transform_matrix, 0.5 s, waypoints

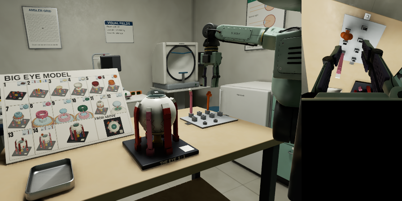R 762 -106 169, -3 5 -100, -91 -41 1, 44. Base. Camera -59 412 282, 95 -25 -20, -26 -96 -4
matrix: 0.405 -0.914 -0.028 0.762 -0.912 -0.406 0.051 -0.106 -0.058 0.005 -0.998 0.169; gripper: 0.044
base: 0.000 0.000 0.000

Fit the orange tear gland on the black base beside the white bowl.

matrix: 0.271 -0.963 -0.007 0.782 -0.962 -0.271 0.034 -0.122 -0.035 -0.003 -0.999 0.166
